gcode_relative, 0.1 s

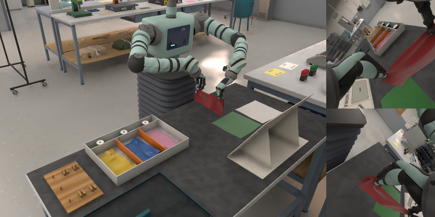R 348 -76 168, 0 0 -100, 1 100 0, 0, tips 13 35 106, 18 47 106, 3 44 107. L 503 -79 169, 0 -1 -100, 1 100 -1, 0, tips 12 -34 106, 14 -45 106, 4 -41 105. Base. Camera 1301 -1160 856, -66 56 -50, 65 76 0

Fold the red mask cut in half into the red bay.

T1 G91 G1 X0.1 Y0.3 Z0.0
T2 G91 G1 X0.1 Y0.4 Z0.0
M100 (base) -0.4 -24.1 0.0
